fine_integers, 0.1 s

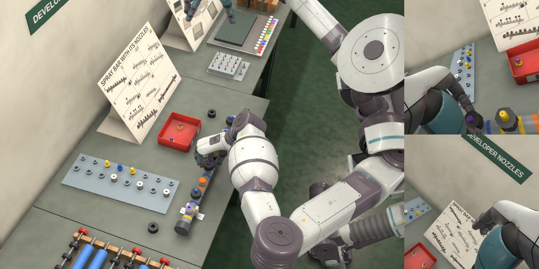R 682 -194 501, 0 0 -100, 100 0 0, 119, tips 21 -14 152, 30 130 154, 6 130 155. L 641 99 98, 1 -2 -100, -99 -12 0, 15, tips 21 -33 153, 23 -81 155, 9 -55 79. Base. Camera 605 1161 1398, 4 -68 -73, -99 -10 4
68207,-19431,50123,-22219,-22200,31,11900,2129,-1359,15191,2995,12959,15360,573,13026,15451,64149,9913,9811,23446,-20776,254,1477,2121,-3278,15284,2317,-8085,15465,906,-5505,7899,0,0,0

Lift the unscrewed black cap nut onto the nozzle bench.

68168,-19452,50097,-22216,-22203,13,11900,2125,-1353,15192,2996,12954,15362,572,13022,15453,64042,9755,9793,26557,-16786,108,0,2313,-4553,14994,2522,-6722,15086,907,-5508,7889,-11,-19,-4
